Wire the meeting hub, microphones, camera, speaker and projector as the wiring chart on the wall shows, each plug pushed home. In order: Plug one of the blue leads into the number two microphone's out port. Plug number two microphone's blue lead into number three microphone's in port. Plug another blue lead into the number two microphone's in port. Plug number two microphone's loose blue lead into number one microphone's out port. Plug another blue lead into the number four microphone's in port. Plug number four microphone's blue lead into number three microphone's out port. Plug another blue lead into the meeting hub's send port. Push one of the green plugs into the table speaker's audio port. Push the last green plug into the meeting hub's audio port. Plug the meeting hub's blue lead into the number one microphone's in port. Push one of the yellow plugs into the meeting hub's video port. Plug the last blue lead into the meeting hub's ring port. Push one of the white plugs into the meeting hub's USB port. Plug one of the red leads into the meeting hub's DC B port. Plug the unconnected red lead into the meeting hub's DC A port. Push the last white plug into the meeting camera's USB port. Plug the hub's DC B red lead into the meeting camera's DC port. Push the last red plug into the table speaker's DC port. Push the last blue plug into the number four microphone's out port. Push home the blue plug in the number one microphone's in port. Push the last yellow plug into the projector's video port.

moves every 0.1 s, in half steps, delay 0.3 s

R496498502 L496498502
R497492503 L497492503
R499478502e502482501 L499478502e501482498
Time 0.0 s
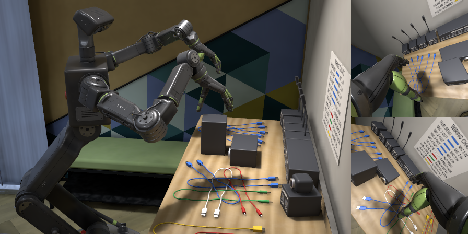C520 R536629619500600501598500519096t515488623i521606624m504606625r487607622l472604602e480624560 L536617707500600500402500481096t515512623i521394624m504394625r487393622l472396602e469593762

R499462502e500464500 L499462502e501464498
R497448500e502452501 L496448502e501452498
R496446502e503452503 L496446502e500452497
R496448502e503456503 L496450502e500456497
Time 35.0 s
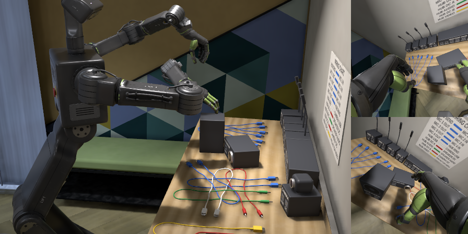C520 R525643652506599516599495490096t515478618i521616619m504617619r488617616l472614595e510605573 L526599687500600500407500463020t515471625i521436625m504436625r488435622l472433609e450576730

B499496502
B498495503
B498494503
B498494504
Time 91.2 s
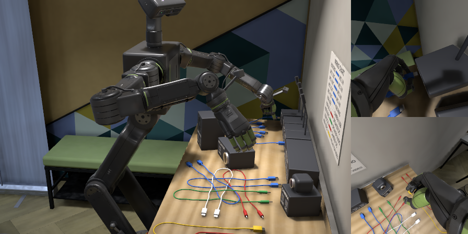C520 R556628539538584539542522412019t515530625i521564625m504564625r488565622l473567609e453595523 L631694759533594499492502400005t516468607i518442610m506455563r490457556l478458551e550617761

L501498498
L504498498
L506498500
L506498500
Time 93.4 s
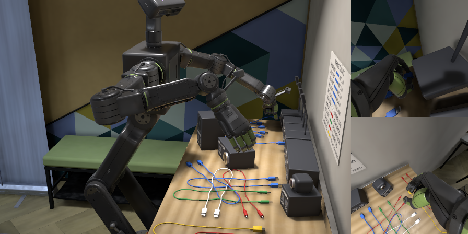C520 R556628539538584539542522412019t515530625i521564625m504564625r488565622l473567609e453595523 L634694758533595502493505400003t515465606i518440610m506455563r490457556l478458551e552618758

L502500501507500498500
L499500502497500500500
L499500502486500501500t506477483i508533470
L500498500479500503500t505479485i507532472m500500499l500500499
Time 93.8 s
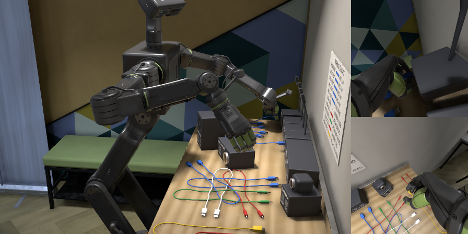C520 R556628539538584539542522412019t515530625i521564625m504564625r488565622l473567609e453595523 L635694758534594509493512401003t515465606i518439610m506455563r490457556l478458551e553619756

L500496500479500503500t505483488i507530476
L500496500482500503500t505481486i507530475
L500496500486500501500t505478483i507532472
L500496500496500499500t506476482i508532471
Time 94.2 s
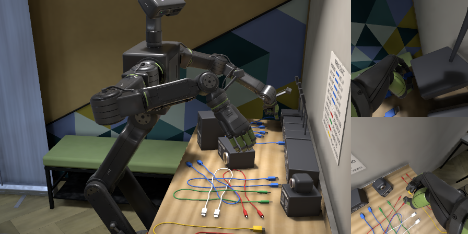C520 R556628539538584539542522412019t515530625i521564625m504564625r488565622l473567609e453595523 L635694758532595500493502400003t515465606i518440610m506455563r490457556l478458551e552619758

L500496500507500498500
L500496500511500499500
L500498500508500499500
L500498500506500500500
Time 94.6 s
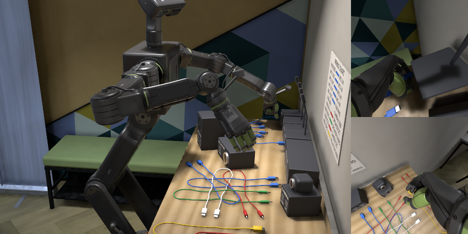C520 R556628539538584539542522412019t515530625i521564625m504564625r488565622l473567609e453595523 L635693758532595494493496400003t515466606i518440609m506455562r490457556l478458550e551618759

hold
hold
L506498500501502498500
L511498499501506498500
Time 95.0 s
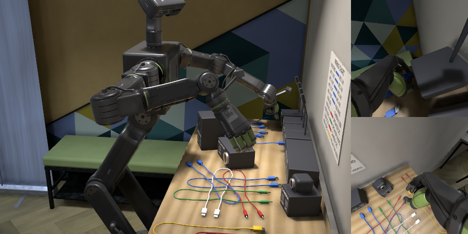C520 R556628539538584539542522412019t515530625i521564625m504564625r488565622l473567609e453595523 L635694758532595499493501400003t516466606i518440609m506455562r490457556l478458550e552618758

L514496502500510500500
L514496502500510500500
hold
hold
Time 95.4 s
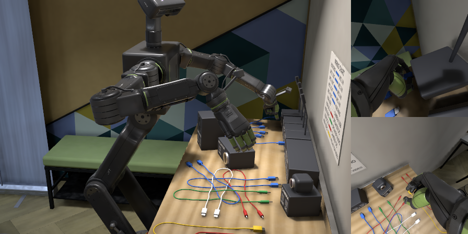C520 R556628539538584539543522412019t515530625i521564625m504564625r488565622l473567609e453595523 L635694758532595499490502401003t516466606i518440609m506455562r490457556l478458550e552618758

hold
hold
hold
L508498497
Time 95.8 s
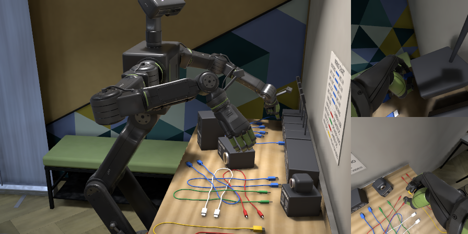C520 R556628539538584539542522412019t515530625i521564625m504564625r488565622l473567609e453595523 L637694759532595497487502401003t516466606i518440609m506455562r490457556l478458550e552618758

L512498495
L515496495
L518496494
hold
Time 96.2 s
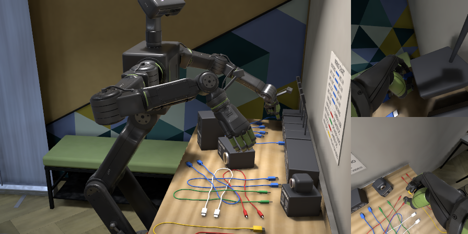C520 R556628539538584539542522412019t515530625i521564625m504564625r488565622l473567609e453595523 L637694759532595498487502401004t516466606i518440609m506455562r490457556l478458550e552618758

L512498495498502499500
L508496497
hold
hold
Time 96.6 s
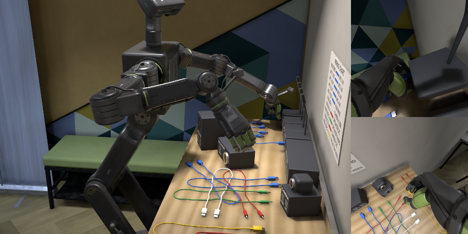C520 R556628539538584539543522412019t515530625i521564625m504564625r488565622l473567609e453595523 L639694758532595497487502401003t515465606i518440609m506455562r490457556l478458550e553619756

L505492494501494498500
L504490493501488498500t507476483i509533471
L504490493500490500500
hold
hold
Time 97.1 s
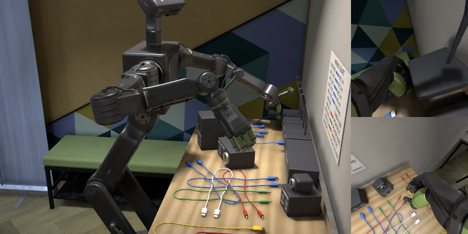C520 R556628539538584539542522412019t515530625i521564625m504564625r488565622l473567609e453595523 L639694758532595498488502401002t515465605i518440609m506455562r490457556l478458550e554619756

L503490497
hold
hold
hold
